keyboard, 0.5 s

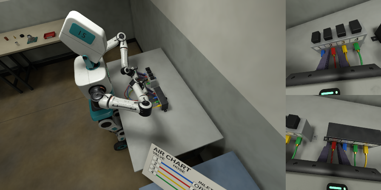R 0 1041 770, 55 81 18, 31 0 -95, 30. L -71 1041 989, 64 69 33, 31 16 -94, 29. Base. Camera 1102, -7 81 59, 100 9 0

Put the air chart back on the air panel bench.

R> a25 r46 s8 L> a28 r41 s14
